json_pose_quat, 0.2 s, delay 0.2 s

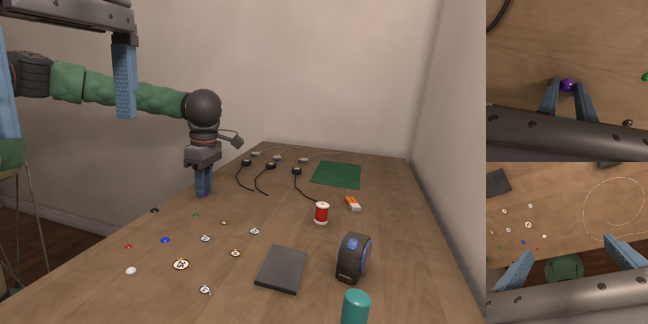R 855 -235 262, 0 0 -100, 0 -100 0, 110. L 747 190 12, 0 0 -100, 0 -100 0, 24. Camera 1090 -427 301, -35 89 -29, 93 37 4
{"right": {"position": [0.855, -0.235, 0.262], "rotation": [0.001, 1.000, 0.001, -0.001], "gripper": 0.110}, "left": {"position": [0.747, 0.190, 0.012], "rotation": [0.000, 1.000, 0.001, 0.000], "gripper": 0.024}}

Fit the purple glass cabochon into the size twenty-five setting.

{"right": {"position": [0.856, -0.235, 0.262]}, "left": {"position": [0.748, 0.189, 0.028], "gripper": 0.021}}
